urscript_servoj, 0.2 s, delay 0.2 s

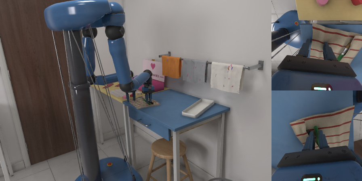R joints -30 7 90 0 -97 -46, 426 -14 823, 0 1 -100, -97 24 0, 19. L joints -16 -13 109 0 -96 -85, 347 142 811, 0 0 -100, 98 -18 0, 46. Torso joints 737. Base. Camera -519 -1444 1431, 48 83 -29, 85 -52 -7
servoj([-0.5243, 0.1189, 1.5721, 0.0062, -1.6874, -0.8073]) # right
rq_move(204) # right
servoj([-0.2720, -0.2205, 1.8943, -0.0027, -1.6700, -1.4763]) # left
rq_move(130) # left
set_torso([0.737])
set_base([0.000, 0.000, 0.0000])

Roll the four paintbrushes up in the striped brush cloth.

servoj([-0.5527, 0.0872, 1.6355, -0.0035, -1.7114, -0.7891]) # right
rq_move(180) # right
